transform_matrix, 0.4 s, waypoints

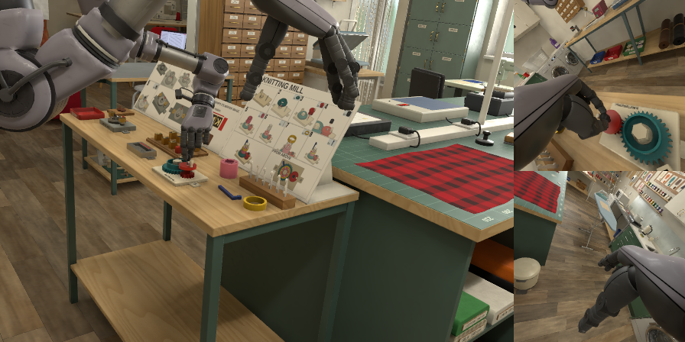R 429 -279 389, 1 0 -100, 100 -1 1, 96, tips 15 -12 123, 26 105 124, 5 106 125, -16 106 122, -40 102 103. L 304 408 76, -2 -6 -100, 24 97 -6, 3, tips 15 -33 124, 21 -57 125, 5 -45 63, -12 -43 56, -28 -40 51. Base. Camera 302 -865 496, 14 93 -33, 99 -12 9
right matrix: 0.005 1.000 0.011 0.429 1.000 -0.005 0.000 -0.279 0.000 0.011 -1.000 0.389; gripper: 0.096; thumb: 0.015 -0.012 0.123; index: 0.026 0.105 0.124; middle: 0.005 0.106 0.125; ring: -0.016 0.106 0.122; little: -0.040 0.102 0.103
left matrix: -0.970 0.241 -0.017 0.304 0.241 0.969 -0.057 0.408 0.002 -0.060 -0.998 0.076; gripper: 0.003; thumb: 0.015 -0.033 0.124; index: 0.021 -0.057 0.125; middle: 0.005 -0.045 0.063; ring: -0.012 -0.043 0.056; little: -0.028 -0.040 0.051
base: 0.000 0.000 0.000

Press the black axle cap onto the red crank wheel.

left matrix: -0.970 0.241 -0.009 0.305 0.241 0.969 -0.061 0.407 -0.006 -0.061 -0.998 0.065; gripper: 0.000; thumb: 0.020 -0.064 0.111; index: 0.019 -0.029 0.110; little: -0.027 -0.040 0.051
